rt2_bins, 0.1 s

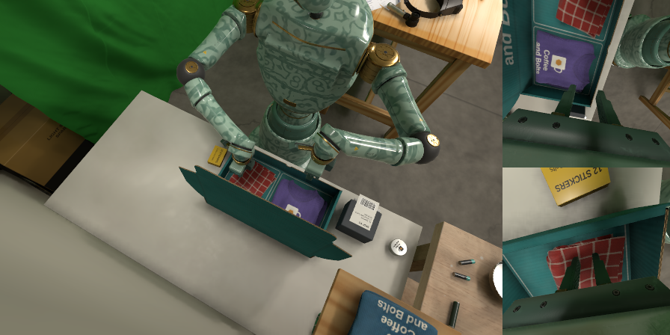R 508 -39 817, -1 0 -100, -100 1 1, 24. L 469 202 1000, 0 0 -100, -100 0 0, 38. Base. Camera 888 174 1864, -36 -16 -92, -46 89 2

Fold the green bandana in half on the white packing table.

0 128 128 138 128 128 128 200 128 128 128 128 128 128 166 128 128 128
